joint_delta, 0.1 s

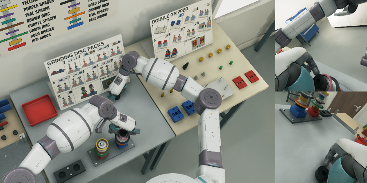R joints 123 40 -86 75 124 -82 -77, 811 -169 4, 0 1 -100, -34 94 1, 28, tips 24 24 133, 24 92 135, 8 54 92. L joints 151 32 -102 109 141 -63 -57, 561 -59 149, 0 2 -100, 54 84 2, 27, tips 24 -25 133, 25 -91 135, 9 -55 93. Torso joints 281. Base. Camera 86 334 1676, 36 -33 -87, -50 -86 11

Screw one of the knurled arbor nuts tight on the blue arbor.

R500500500499500500499499m500500500 L579540423579431670741499t500501500i500500500m500500500 B500500500
